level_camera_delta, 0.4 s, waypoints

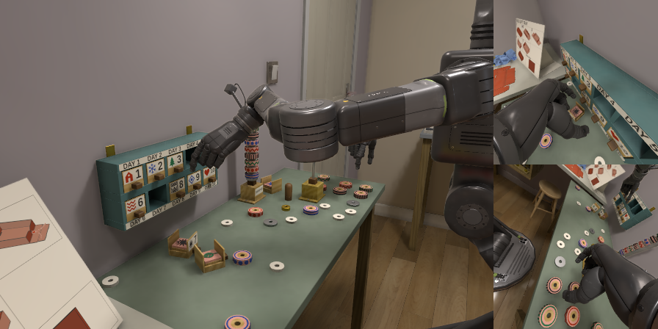R 410 367 1219, 1 100 0, -73 1 -69, 45, tips 15 6 124, 15 88 125, 6 44 74, -10 40 66, -21 39 59. L -111 272 909, -39 85 34, 66 0 75, 44, tips 15 -6 125, 15 -87 125, 7 -44 74, -10 -40 66, -21 -39 60. Base. Camera 499, 0 29 96, 100 1 0

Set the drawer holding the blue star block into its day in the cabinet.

R501500500500500500501t500500500i500500500m500500500r500500500l500500500 L611464592488544491501t500500500i500500500m500500500r500500499l500500500 B500500500
